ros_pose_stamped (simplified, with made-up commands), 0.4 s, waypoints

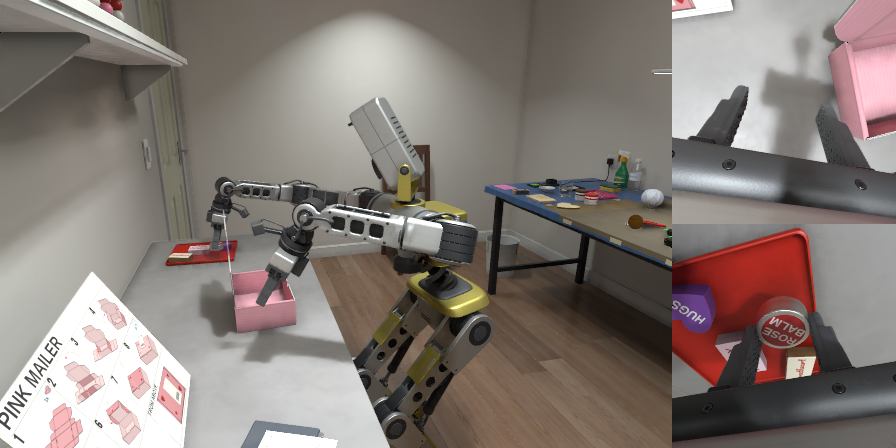R 562 -446 864, 24 -7 -97, 25 97 0, 46. L 535 235 961, 42 -26 -87, -52 -85 0, 66. Base. Camera 728 1129 1390, -36 -89 -29, -93 38 -2
right_pose: {position: {x: 0.5625, y: -0.4461, z: 0.8639}, orientation: {x: 0.126, y: 0.984, z: -0.017, w: 0.127}}
right_gripper: {position: 0.0457}
left_pose: {position: {x: 0.5351, y: 0.2348, z: 0.9609}, orientation: {x: 0.930, y: -0.261, z: 0.248, w: 0.071}}
left_gripper: {position: 0.0664}
base: {forward: 0.0000, left: 0.0000, turn_left: 0.000}

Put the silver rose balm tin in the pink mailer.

right_pose: {position: {x: 0.5087, y: -0.3170, z: 0.8973}, orientation: {x: 0.112, y: 0.986, z: -0.014, w: 0.126}}
right_gripper: {position: 0.0399}
left_pose: {position: {x: 0.5347, y: 0.2349, z: 0.9609}, orientation: {x: 0.930, y: -0.261, z: 0.248, w: 0.071}}
